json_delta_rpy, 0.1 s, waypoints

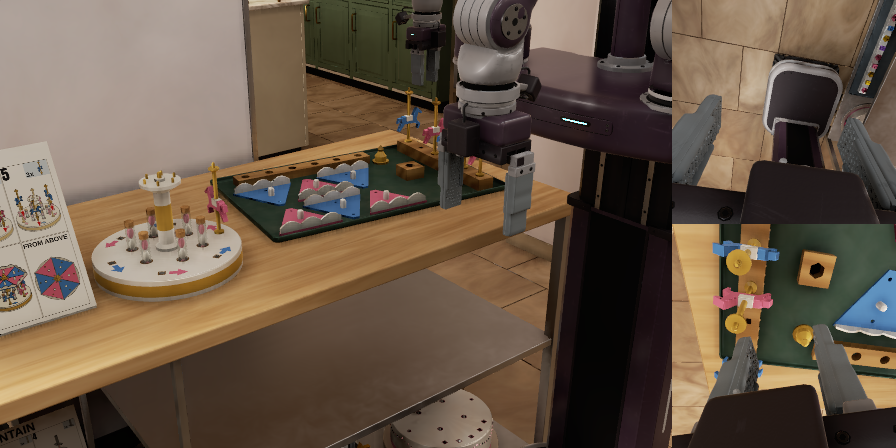R -174 -621 1036, 2 1 -100, 98 20 2, 46. L 438 167 1108, 0 0 -100, 0 -100 0, 94. Base. Camera 1074 770 1466, -53 -75 -40, -81 58 -2

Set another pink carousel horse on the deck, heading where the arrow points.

{"right": {"position": {"x": -26.7, "y": -4.0, "z": -16.3}, "rotation": {"roll": -0.1, "pitch": 0.8, "yaw": -11.0}}, "left": {"position": {"x": 1.0, "y": -0.3, "z": -0.3}}}
